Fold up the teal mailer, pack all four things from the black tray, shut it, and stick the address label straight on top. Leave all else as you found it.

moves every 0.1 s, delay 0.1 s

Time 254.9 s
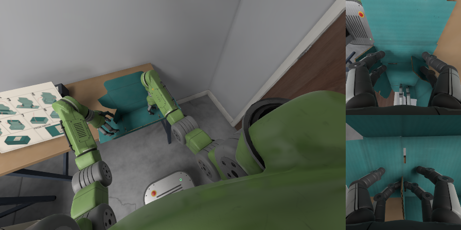C558 R475674367502600496409500458066t517453647i518535646m482505643r482492644e515624306 L414668335531594515458499591080t519548647i518452647m482452646r482549646e431629261

L527499514498500506500r500499500
L517493511499500507500
L500479502502499509500
L487468494504499509500
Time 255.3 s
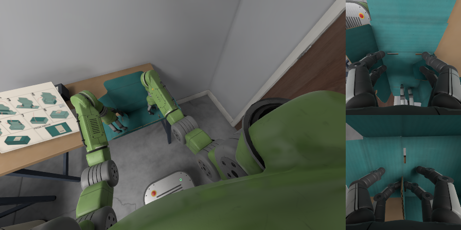C558 R475674367502600496409500458066t517453647i518535646m482505643r482492644e514624306 L424666339521597512458497591079t519547647i518452647m482452646r482547646e436629262

L483466490504498509500
L485472483502497509500
L489484470499495508500r500501500
L493493460498493507500
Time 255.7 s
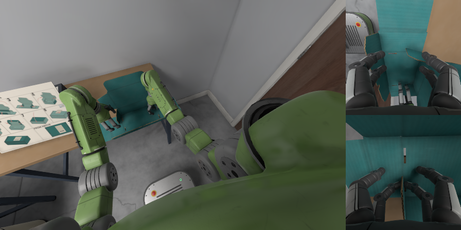C558 R475674367502600496409500458066t517453647i518535646m482505643r482492644e515624306 L418654335508598518456487589079t519547647i518452647m482452646r482547646e438626258

L494496457497493506500
L495500462496493505500
L494507474496493503500
L495510486497494501500
